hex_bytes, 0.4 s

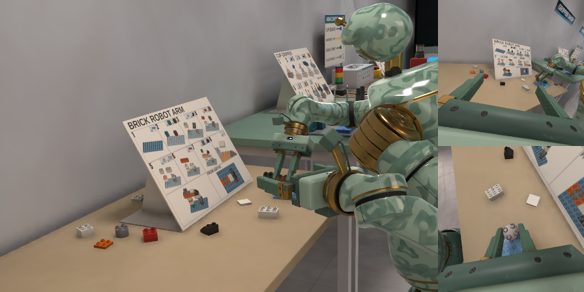R 155 407 1308, -35 81 -47, -81 -1 59, 31. L 114 258 828, -46 7 88, 89 0 46, 110. Base. Camera 1230, -1 23 97, 100 5 0

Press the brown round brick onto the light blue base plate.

60D78E7B47B07FA86EBF3800800800800800800000800800800
